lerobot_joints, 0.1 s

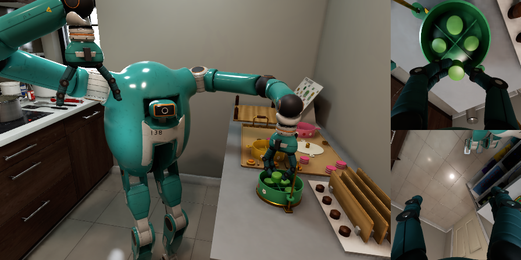R joints 109 95 -56 119 129 -113 -31, 288 -301 357, 0 0 -100, 0 100 0, 126, tips 0 -75 146, 12 74 147, -12 74 147. L joints 89 50 -71 74 -89 89 49, 562 205 101, 0 0 -100, 99 13 0, 24, tips 0 24 145, 12 -14 146, -12 -21 147. Torso joints 481. Base. Camera 984 -420 519, -77 52 -36, 55 83 3
{"right_j1.pos": 109.0, "right_j2.pos": 95.1, "right_j3.pos": -55.7, "right_j4.pos": 118.9, "right_j5.pos": 128.6, "right_j6.pos": -112.7, "right_j7.pos": -31.0, "right_grip.pos": 100, "right_thumb_x.pos": 0.0, "right_thumb_y.pos": -74.9, "right_thumb_z.pos": 145.6, "right_index_x.pos": 11.5, "right_index_y.pos": 73.6, "right_index_z.pos": 146.7, "right_middle_x.pos": -11.5, "right_middle_y.pos": 73.6, "right_middle_z.pos": 146.7, "left_j1.pos": 88.7, "left_j2.pos": 50.3, "left_j3.pos": -70.8, "left_j4.pos": 73.5, "left_j5.pos": -88.8, "left_j6.pos": 89.4, "left_j7.pos": 48.9, "left_grip.pos": 19, "left_thumb_x.pos": 0.0, "left_thumb_y.pos": 23.7, "left_thumb_z.pos": 144.6, "left_index_x.pos": 11.5, "left_index_y.pos": -14.4, "left_index_z.pos": 145.8, "left_middle_x.pos": -11.5, "left_middle_y.pos": -21.1, "left_middle_z.pos": 146.7, "t1.pos": 480.6, "forward.pos": 0.0, "left.pos": 0.0, "turn_left.pos": 0.0}

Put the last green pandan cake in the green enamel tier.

{"right_j1.pos": 109.0, "right_j2.pos": 95.1, "right_j3.pos": -55.7, "right_j4.pos": 118.9, "right_j5.pos": 128.6, "right_j6.pos": -112.7, "right_j7.pos": -31.0, "right_grip.pos": 100, "right_thumb_x.pos": 0.0, "right_thumb_y.pos": -74.9, "right_thumb_z.pos": 145.6, "right_index_x.pos": 11.5, "right_index_y.pos": 73.6, "right_index_z.pos": 146.8, "right_middle_x.pos": -11.5, "right_middle_y.pos": 73.6, "right_middle_z.pos": 146.8, "left_j1.pos": 87.0, "left_j2.pos": 49.9, "left_j3.pos": -71.3, "left_j4.pos": 73.4, "left_j5.pos": -89.8, "left_j6.pos": 87.7, "left_j7.pos": 48.8, "left_grip.pos": 8, "left_thumb_x.pos": 0.0, "left_thumb_y.pos": 19.4, "left_thumb_z.pos": 143.7, "left_index_x.pos": 11.5, "left_index_y.pos": -11.7, "left_index_z.pos": 145.0, "left_middle_x.pos": -11.5, "left_middle_y.pos": -16.5, "left_middle_z.pos": 145.2, "t1.pos": 480.6, "forward.pos": 0.1, "left.pos": -0.1, "turn_left.pos": 0.0}
